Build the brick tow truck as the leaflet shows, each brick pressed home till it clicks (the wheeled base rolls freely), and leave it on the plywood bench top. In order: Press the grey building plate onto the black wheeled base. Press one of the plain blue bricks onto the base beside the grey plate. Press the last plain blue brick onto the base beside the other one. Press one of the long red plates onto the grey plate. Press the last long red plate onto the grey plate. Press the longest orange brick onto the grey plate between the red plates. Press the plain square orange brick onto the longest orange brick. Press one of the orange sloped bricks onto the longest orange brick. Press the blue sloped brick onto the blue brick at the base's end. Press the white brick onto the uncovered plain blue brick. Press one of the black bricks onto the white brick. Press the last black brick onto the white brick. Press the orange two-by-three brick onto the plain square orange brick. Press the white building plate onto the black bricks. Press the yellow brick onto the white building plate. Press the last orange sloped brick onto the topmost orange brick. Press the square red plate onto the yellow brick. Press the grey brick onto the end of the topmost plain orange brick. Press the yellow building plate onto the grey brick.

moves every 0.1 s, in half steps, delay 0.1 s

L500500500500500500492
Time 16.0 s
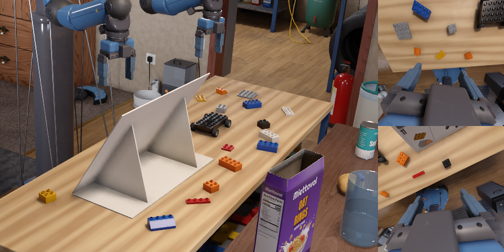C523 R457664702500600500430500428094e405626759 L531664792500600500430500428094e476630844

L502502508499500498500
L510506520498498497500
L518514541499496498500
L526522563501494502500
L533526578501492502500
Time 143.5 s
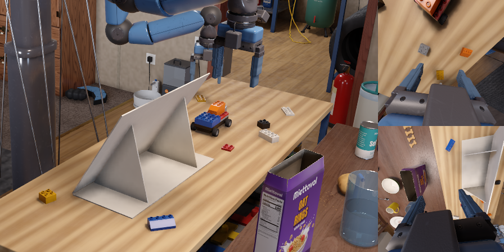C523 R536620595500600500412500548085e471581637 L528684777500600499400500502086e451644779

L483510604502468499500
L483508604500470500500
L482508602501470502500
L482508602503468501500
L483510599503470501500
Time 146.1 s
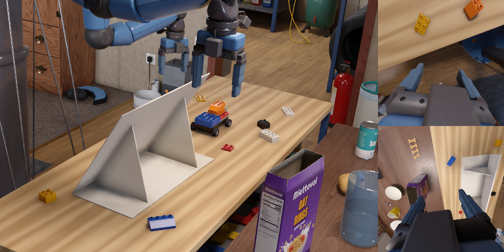C523 R523620575500600500411500545085e456581614 L498688804500600500414500449086e434644758

B492443510
B492441510
B491441510
B491441510
B491441510
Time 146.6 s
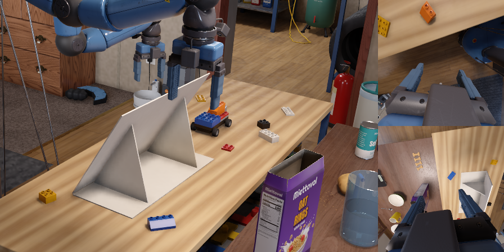C523 R510620553500600500409500541085e442581590 L476688782500600500416500446086e415644733

B492441510
B492442510
B492444509
B492447509
B492451508
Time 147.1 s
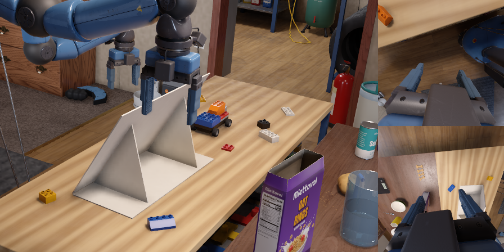C523 R498620531500600500407500538085e429581565 L456688758500600500418500443086e396644707

B493454508
B494458507
B494462507
B495467506
B496472504
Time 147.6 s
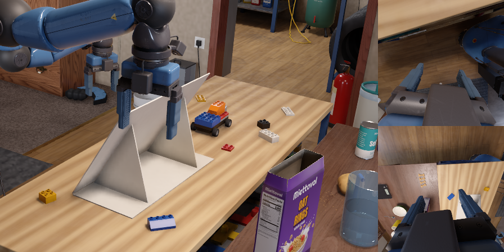C523 R489620513500600500406500535085e419581546 L440688739500600500420500440086e382644687

B497477503
B497483503
B498489502
B499495501
hold
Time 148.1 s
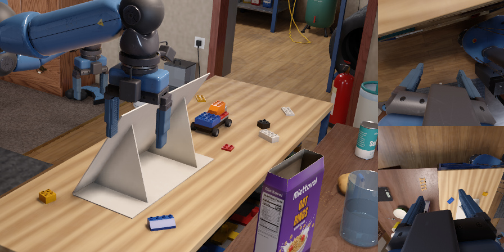C523 R485620505500600500406500534085e415581537 L433688730500600500421500439086e376644677

hold
hold
hold
hold
hold
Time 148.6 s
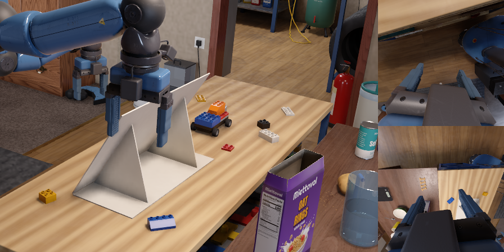C523 R486620506500600500406500534085e415581537 L433688731500600500421500439086e376644677

R499502498 L500502500
R501510502e500510500 L500510500e500510500
R499518503e500522500 L501520502e500522500
R499528503e500532500 L500528500e500532500
R500536500e500536500 L500536500e500538500
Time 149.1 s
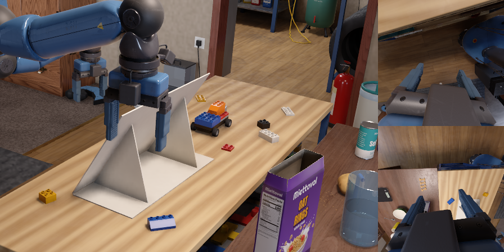C523 R485622505500600500406500534085e414583536 L433690730500600500421500439086e375646677

R500544500e500542500 L500544500e500540500
R499550498e498544501 L500550500e499540498
R500548500e500542500 L498548501e499540498
R500540500e500540500 L498542501e499540498
R500536500e500540500 L500538500e500540500
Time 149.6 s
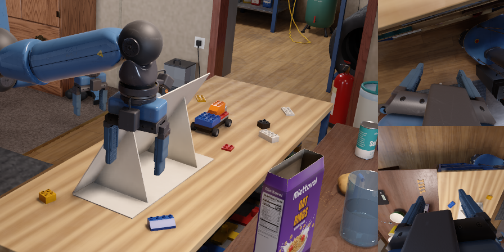C523 R485635505500600500406500534085e414595537 L433703730500600500421500439086e375657677

R500538500e500540500 L500538500e500540500
R500538500e500540500 L500536500e500540500
R500540500e500540500 L500538500e500540500
R500538500e500540500 L500538500e500540500
R500540500e500540500 L500540500e500540500
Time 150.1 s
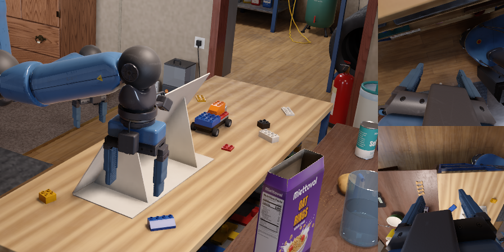C523 R485646505500600500406500534085e414606537 L433714730500600500421500439086e375668677

R500538500e500540500 L500540500e500540500
R498540501e500542500 L500540500e500540500
R498538501e500540500 L500538500e500540500
R500538500e500538500 L500538500e500540500
R500538500e500540500 L498538501e500540500
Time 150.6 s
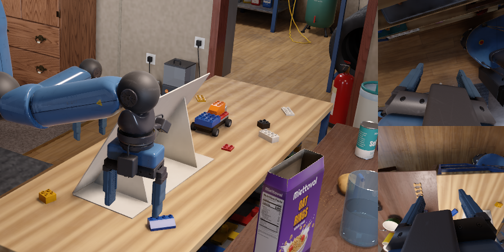C523 R485657505500600500406500534085e414617537 L433725730500600500421500439086e375679677

R500540500e500542500 L498540501e500540500
R500540500e500542500 L500540500e500540500
R500538500e500540500 L500540500e500540500
R500540500e500540500 L500540500e500540500
R499538498e500540500 L500538500e500540500
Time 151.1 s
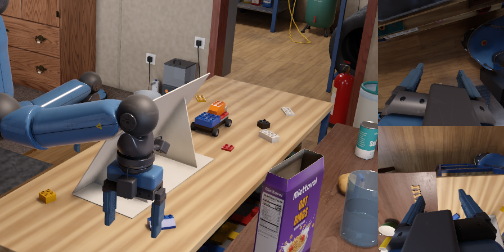C523 R485668505500600500406500534085e414628537 L433736731500600500421500439086e375690677

R497538499e500540500 L500538500e500540500
R500538500e500540500 L500538500e500540500
R500540500e500540500 L500540500e500540500
R500536500e500540500 L500536500e500540500
R498530501e502536499 L500528500e501540502
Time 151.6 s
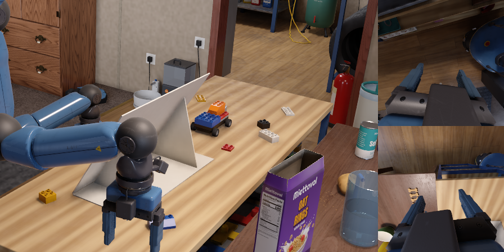C523 R485679505500600500406500534085e414639536 L433747730500600500421500439086e375701677

R500520500e502526499 L500520500e501532502
R500508500 L498510501
hold
hold
L499502498
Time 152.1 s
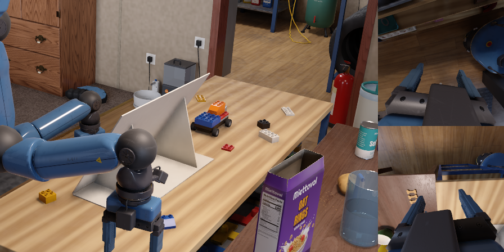C523 R485683505500600500406500534085e415644536 L433751731500600500421500439086e376707677

hold
hold
R503504517500496500500
R507506538500490500500
R512508567500480500500
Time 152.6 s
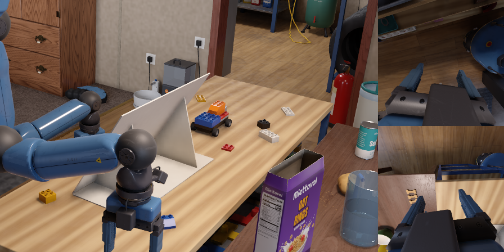C523 R486684506500600500406500533085e415645537 L433752730500600500421500439086e375707677

R519510589500474500500
R521512602499472498500
R521512604499470498500
R522512606500470500500
R522512606501470502500
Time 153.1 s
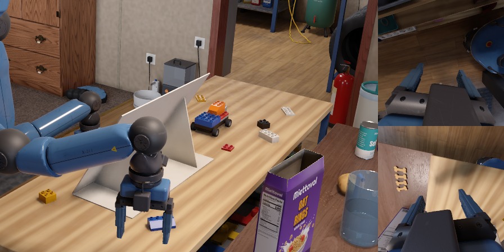C523 R490687530501600499400501510085e416652550 L433752730500600500421500439086e375707677

R519514605501470502500
R521512604500470500500
R521512604500470500500
R520514603502470499500
R518518587502474499500
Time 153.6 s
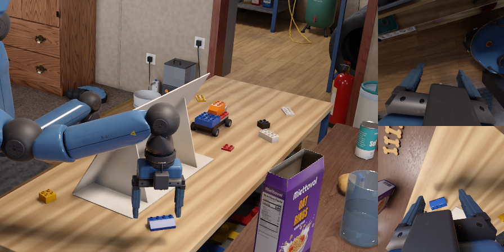C523 R496690559500600499402500481085e419651565 L433752730500600500421500439086e375707677

R514524566500480500500
R507526535500490500500
R503526512
R500516500
hold
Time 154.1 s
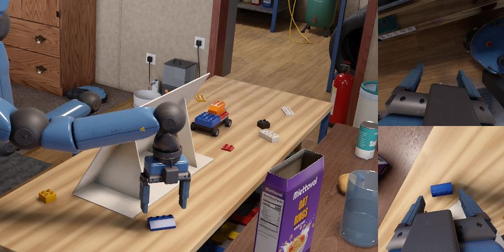C523 R499697574500600499406500466085e420649573 L433752731500600500421500439086e375707677

hold
hold
R499520498
R498538497
R496542498
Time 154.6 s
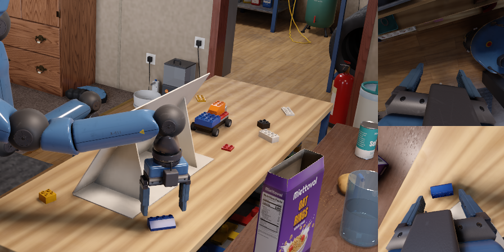C523 R499699574500600500406500467085e420650573 L433752730500600500421500439086e375707677

R499534498502500499460
R500520500502500499460
R500508500500500500460
R498502501
R498500501500500500460
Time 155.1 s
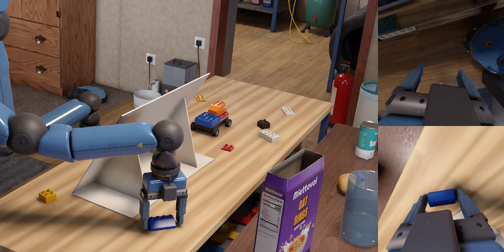C523 R499707574500600500406500467072e419652572 L433752730500600500421500439086e375707677

R500500500500500500490
R500500500500500500490
R499500498500500500490
hold
R500500500
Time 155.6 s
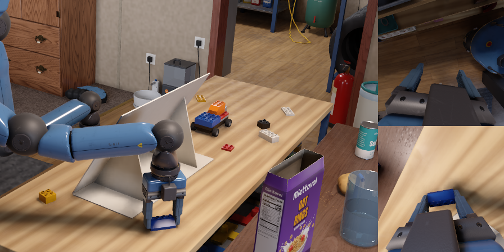C523 R499707574500600500406500467062e419652572 L433752730500600500421500439086e375707677

hold
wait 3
R499486498
R499470494500502500500
R499452475500508500500
R498440454500516500500
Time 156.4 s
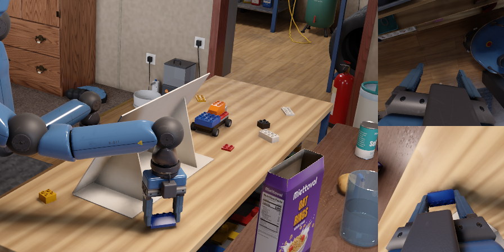C523 R499704573500600500406500467062e419652572 L433752730500600500421500439086e375707677

R497444432500524500500
R495456414500528500500
R497462409500530500500
R496464412500530500500
R497468425500526500500
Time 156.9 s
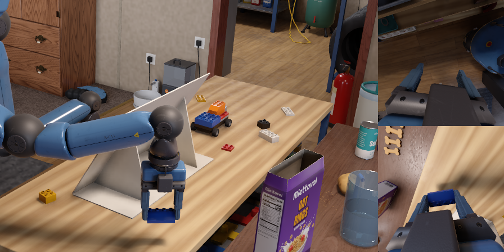C523 R498690554500600500401500489062e420648562 L433752730500600500421500439086e375707677

R496474439500520500500
R497482460498514501500
R499488475498508501500
R500494488500504500500
hold
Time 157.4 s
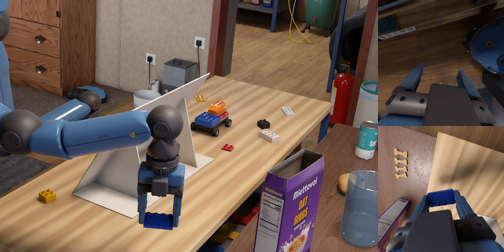C523 R497684539500600500400500506062e421643554 L433752730500600500421500439086e375707677

hold
hold
R500496500 L500496500
R500488500e500490500 L500490500e500490500
R500478500e500478500 L500478500e500478500
R498468501e500466500 L500468500e500466500
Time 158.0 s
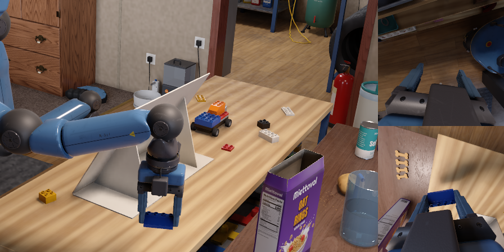C523 R498683539500600500400500507062e421642554 L433751730500600500421500439086e375707677

R498458501e500458500 L498458501e500460500
R498448501e502454499 L498448501e501458502
R500446500e502454499 L500448500e501458502
R500454500e500456500 L500454500e501458502
R500460500e500458500 L500458500e500458500
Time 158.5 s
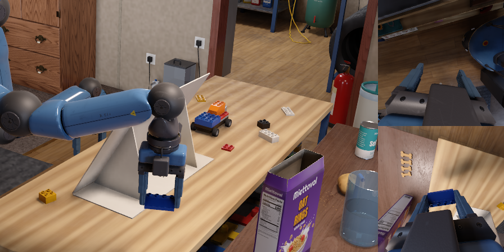C523 R498671539500600500400500507062e421630554 L433739730500600500421500439086e376696677

R500460500e500458500 L500460500e500458500
R499458498e500458500 L500460500e500458500
R497458499e500458500 L500458500e500458500
R498458501e500458500 L500456500e500458500
R500458500e500456500 L500458500e500458500
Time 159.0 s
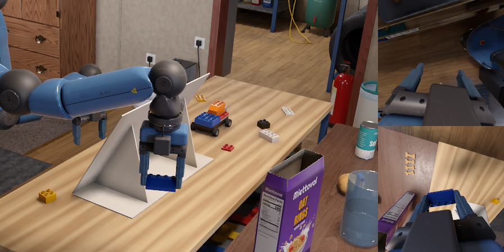C523 R497659539500600500400500507062e421619554 L433727730500600500421500439086e376684677

R500456500e500456500 L500456500e500458500
R500456500e500456500 L500458500e500458500
R500458500e500458500 L498458501e500458500
R500460500e500458500 L498460501e500458500
R498458501e500458500 L500458500e500458500
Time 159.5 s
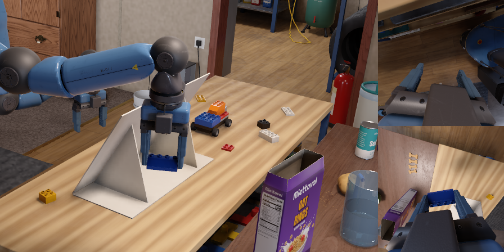C523 R498648539500600500400500507062e421607554 L433715731500600500421500439086e376673677

R498456501e500458500 L499456498e500458500
R500462500e500460500 L500462500e499458498
R500472500e498464501 L500474500e499460498
R499484498e500478500 L500484500e499476498
hold
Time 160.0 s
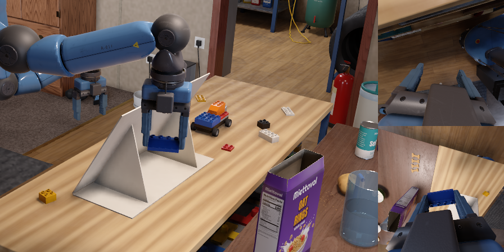C523 R498637539500600500400500507062e421596554 L433705731500600500421500439086e376661677

hold
L500498500
hold
R498498501
B500501500
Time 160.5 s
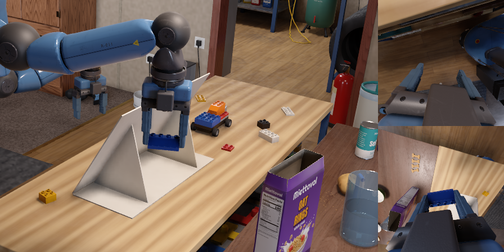C523 R498637539500600500400500507062e421595554 L433705730500600500421500439086e375660677

B500503499
B499507498
B499512496
B498516494
B498519493
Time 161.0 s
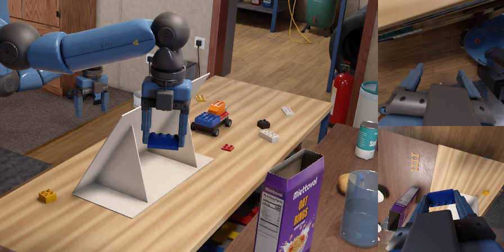C523 R497637540500600501400500508062e421595556 L435704733500600500420500440086e376660680

B498523492
B497527490
B497531489
B497534488
B497537487
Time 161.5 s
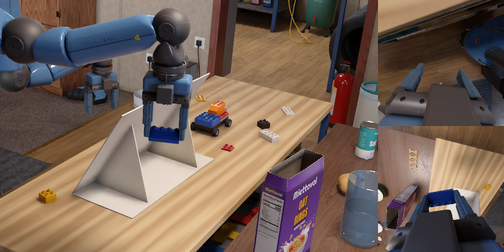C523 R498637549500600500401500511062e422595567 L442704743500600500418500443086e381660691

B496540485
B496543484
B496546483
B495548483
B495550482
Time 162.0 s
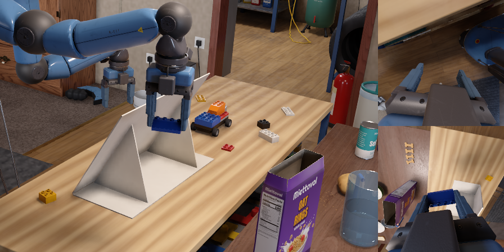C523 R499637562500600500402500517062e424595584 L455704760500600500415500448086e391660710

B495552481
B495554480
B495556480
B495557479
B495558479
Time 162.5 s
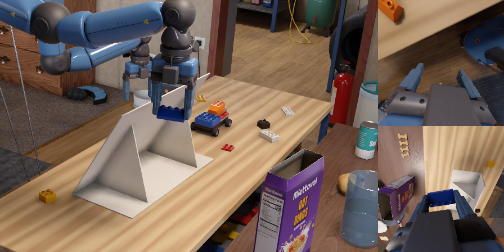C523 R501637579500600500403500525062e428595605 L472704779500600500411500454086e404660734

B495558479
B495559479
B495559479
B495558479
B495557479
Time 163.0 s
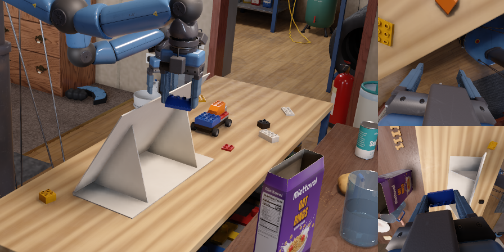C523 R505637597500600500405500532062e435595629 L493704799500600500408500462086e422660760

B495557479
B495556479
B495554480
B495552481
B495551482
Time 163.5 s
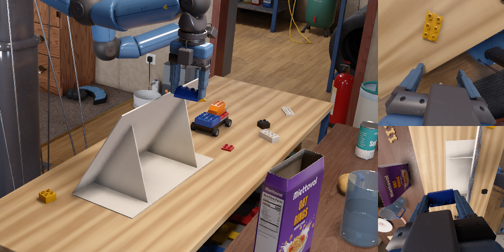C523 R511637613500600500408500540062e442595651 L514704816500600500405500469086e440660782

B495549483
B496546483
B496543484
B496541485
B496538487
